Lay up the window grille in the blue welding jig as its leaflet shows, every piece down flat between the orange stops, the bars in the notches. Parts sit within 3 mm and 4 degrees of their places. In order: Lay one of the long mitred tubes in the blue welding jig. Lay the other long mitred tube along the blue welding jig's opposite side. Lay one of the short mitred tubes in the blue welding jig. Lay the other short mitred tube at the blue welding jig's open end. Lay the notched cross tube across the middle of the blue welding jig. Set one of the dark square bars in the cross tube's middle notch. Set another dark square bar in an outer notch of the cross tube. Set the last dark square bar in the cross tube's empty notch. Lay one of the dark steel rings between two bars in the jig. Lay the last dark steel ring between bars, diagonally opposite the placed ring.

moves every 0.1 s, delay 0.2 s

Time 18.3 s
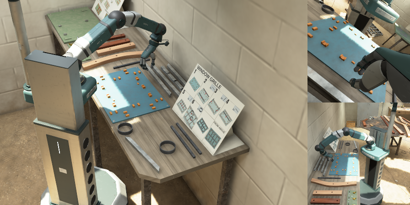C537 R498835789514598488412507453019t515531623i521564625m504567625e454743759

R508501501
R502500501
hold
hold
R500508502501500497500
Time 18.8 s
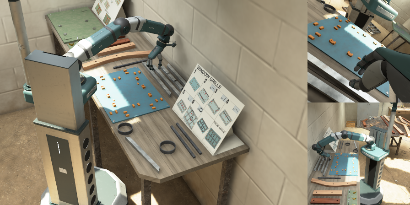C537 R506836789513598488410507457024t515528625i521567626m504567625e459752759

R500516504502501495500
R499523503502501495500
R500526502502501497500
R500524501
R500518501
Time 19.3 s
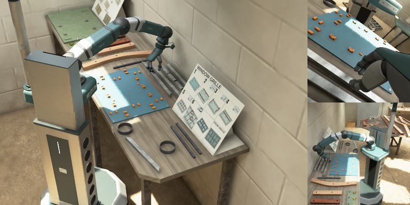C537 R506842791518598490410513458024t515528625i521566626m504567625e458752759

R500510500
hold
hold
hold
hold
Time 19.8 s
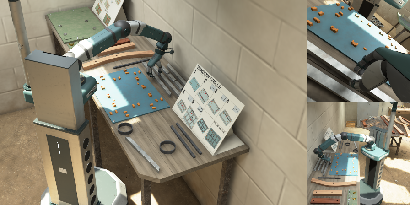C537 R506850791519598491410514459024t515528625i521566626m504567625e459756760

hold
hold
R500503500
R500507500
R500509500
R500508500
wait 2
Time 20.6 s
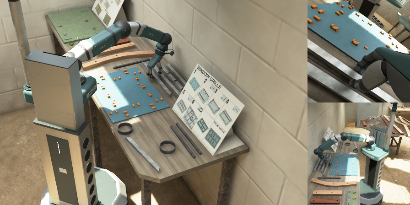C537 R506852791519598491410514459024t515528625i521566626m504567625e460757760

R500500500
hold
Rt500506500i500494500m500495500
hold
Ri500494500
Rt500502499i500498499m500499500
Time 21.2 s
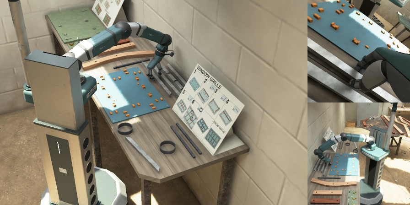C537 R506854791519598491410514459020t515530625i521564626m504565625e460758760

Rt501511496i499492497m500497498
Rt502521493i499486495m500494497
Rt503527489i499482493m500492496
Rt503525490
Rm500492497
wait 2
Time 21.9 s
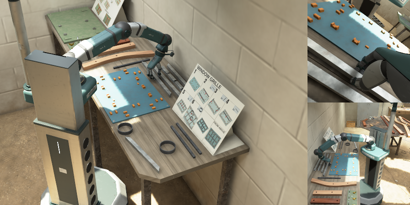C537 R506854791519598491410514459015t515533624i521562625m504563625e460758760

Rt504524491i499486495
Rt505524491
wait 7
R500492500
R500483500
R500472499
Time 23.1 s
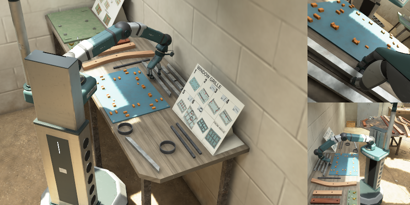C537 R506853791519598491410514459015t515533624i521563625m504563625e460758760

R499464499500501499500
R497458498499505496500
R494457496498510494500
R492467494498513492500
R491480493498515491500
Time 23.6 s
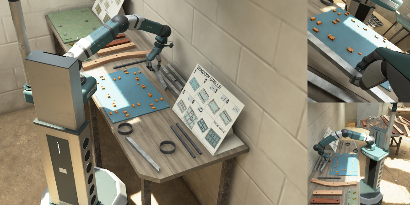C537 R505837791523597489409517463014t517534624i520564626m503563625e457747758

R491490493498516490500
R492493494498516490500
R492495493499516491500
R492497493499516491500
R492497493499517492500
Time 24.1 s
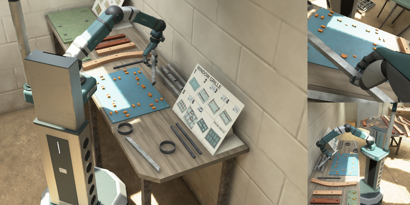C537 R501828787535591478406533489014t518534624i520564626m503563625e451732754

R493497493499517492500
R493497493500517492500
R493497493501517492500
R493497493501517492500
R493497493501517493500
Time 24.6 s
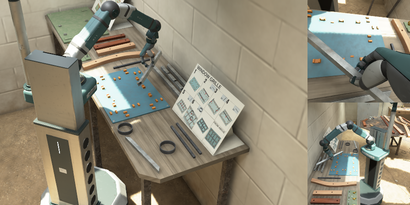C537 R497827783540585465413547517014t518534624i520564626m503563625e446724750

R493497493501517493500
R493496493501518493500
R494496493502518494500
R494497493502517494500
R494497493502517494500
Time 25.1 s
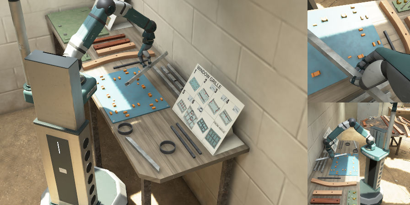C537 R494826779538581454430557544014t518534624i520564626m503563625e441717746

R494497494502518495500
R496497495503518495500
R497497495503518495500
R498496495503518495500
R498496496504518495500
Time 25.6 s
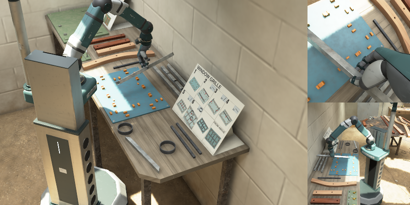C537 R491825776530579447455561565014t518535624i520564626m503563625e438712742

R499496496504518495500
R500496497504517496500
R501497497504517496500
R501497498505518496500
R501496498505518496500
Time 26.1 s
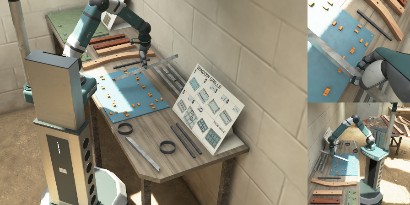C537 R490824773518581445484558580014t518535624i520564626m503563625e435709738

R502496498505518497500
R503496498505517497500
R503496498505517497500
R502496498506518497500
R502496497506518497500
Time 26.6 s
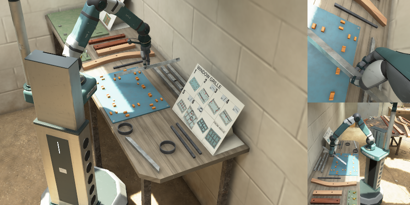C537 R491822772506585448515550585014t518535624i520564626m503563625e433706734

R503496497506517497500
R503497497506517497500
R502496498507518498500
R502496497507517498500
R502496496507517498500
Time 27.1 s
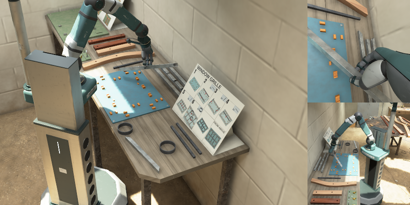C537 R492821771493591460547538579014t518535624i520564626m503563625e430703730

R502496496508517498500
R502496497508517498500
R502497497508517498500
R502498496508517498500
R502501496508517498500
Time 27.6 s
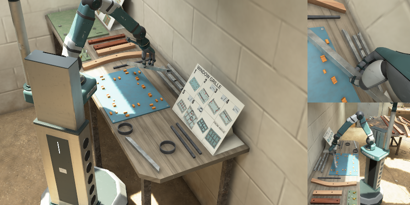C537 R492820771487596475569527567014t518535624i520564626m503563625e428702727

R502508496509516499500
R502515496509516499500
R501527496507513499500
R500537497505509499500
R501535498503505499500
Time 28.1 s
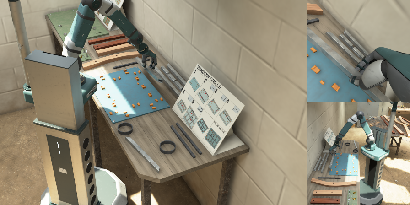C537 R493825769484599495587516546014t518535624i520564626m503563625e428701726

R501526499
R500512499
R499503500
hold
hold
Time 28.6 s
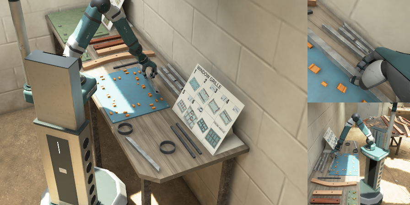C537 R493838769485599499590514541014t518535624i520564626m503563625e437707731

R500491500499498499500
R499484500499496498500
R498484500498493495500
R498491500497490494500
R499496500497491495500
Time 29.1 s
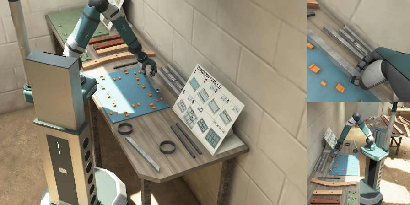C537 R493835769487599498589513545014t518535624i520564626m503563625e435706730

R499498500498494496500
hold
R499498500500499499500
hold
hold
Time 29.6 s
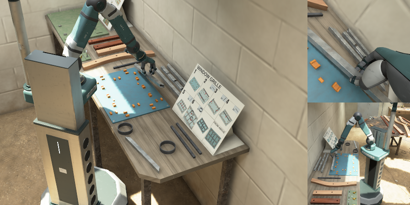C537 R493833769495600493584508554014t518535624i520564626m503563625e433704729

R499504500500499499500
R499509500
R500511500500499499500
R500510500
R499509500
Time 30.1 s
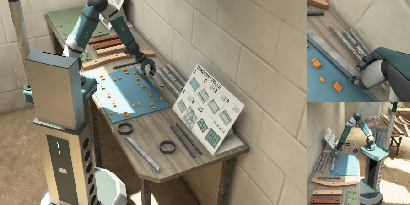C537 R493836769496600493583507555014t518535624i520564626m503563625e434705730

R499509500
R500509500
R500510500
R500511500
R500511500
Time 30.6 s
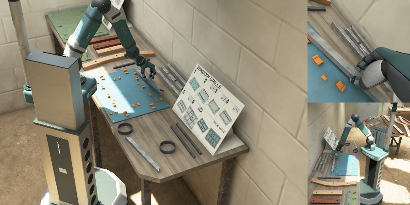C537 R493841769497600493583507556014t518535624i520564626m503563625e438708732

R500511500
R500510499
R500509499
R500509500
R500509500
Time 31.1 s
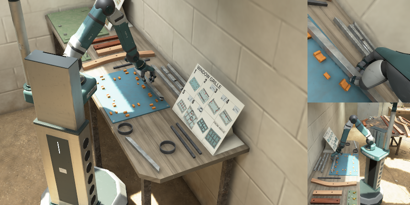C537 R493848769497600493583507556014t518535624i520564626m503563625e442712735

R500508499
R500505499
hold
hold
R501500498
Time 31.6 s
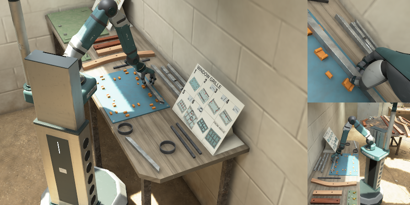C537 R493851769497600494583506556014t518535624i520564626m503563625e445715737

R501500496500501500500
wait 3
R500502498t501512497i500492498m500496499
Rt501500500i500499500m500499500
R500502498t500498500i500502500m500502500
Rt500495500i500504500m500504500
Rt499491500i500505499m500506499
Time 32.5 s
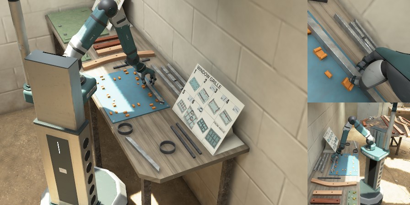C537 R493851769497600494583506555015t518535624i521565626m503563625e445715736

Rt497488501m501506500
R500502499t496486501i500501499m501502500
Rt495485502i500499500
R499501498t494483502i500499500m500500501
R498495498t493483502m500501500
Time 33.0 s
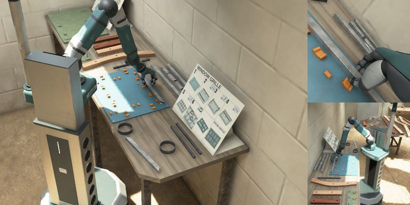C537 R493852769497600494583506555023t519533623i521570625m504570625e446715736

R498489498t492482502
R500483499t493483501
R506478502501501498500t499496501
R518478508504503496500t503506500
R529481513506504494500t504509500
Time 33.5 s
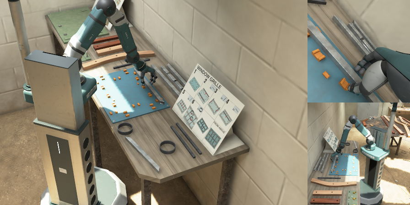C537 R493847768497600494583506555039t512516624i521569625m504570625e443712735

R537486517508505493500t503507500
R539490518509505492500t501504500
R537492516508505492500
R533493514507504493500
R525495511506503494500
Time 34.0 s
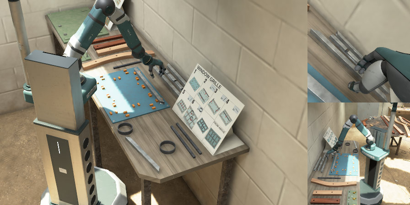C537 R509838776507600505587492548032t515523625i521569625m504570625e443712734

R517498508505502496500
R510498504
R503499501501500499500
R500500500
hold
